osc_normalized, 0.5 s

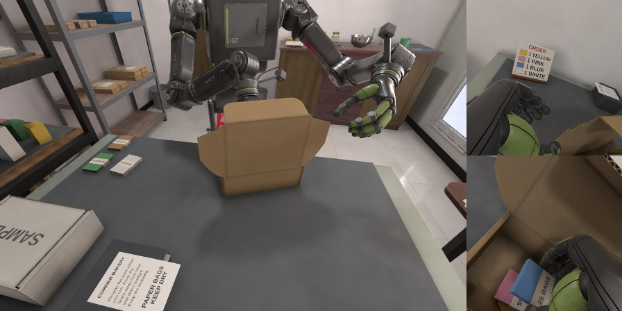R 544 -70 97, 2 0 -100, 100 0 2, 52, tips 15 9 124, 21 76 125, 4 75 126, -13 75 122, -27 72 109. L 632 116 210, -1 -85 -52, -100 -1 3, 40, tips 15 -19 124, 21 -74 125, 4 -74 126, -13 -75 121, -27 -77 109. Base. Camera 1009 -226 437, -78 15 -61, 19 98 -1

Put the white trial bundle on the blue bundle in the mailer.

[-0.196, -0.663, 0.089, -0.007, 0.005, 0.450, -0.59, 0.000, -0.036, 0.002, 0.001, 0.093, 0.001, 0.000, 0.089, 0.002, 0.000, 0.096, 0.000, 0.000, 0.124, -0.006, -0.002, -0.006, 0.002, 0.000, 0.000, 0.000, 0.17, 0.000, 0.000, 0.000, 0.000, 0.000, 0.000, 0.000, 0.000, 0.000, 0.000, 0.000, 0.000, 0.000, 0.000, 0.000, 0.000, 0.000, 0.000]
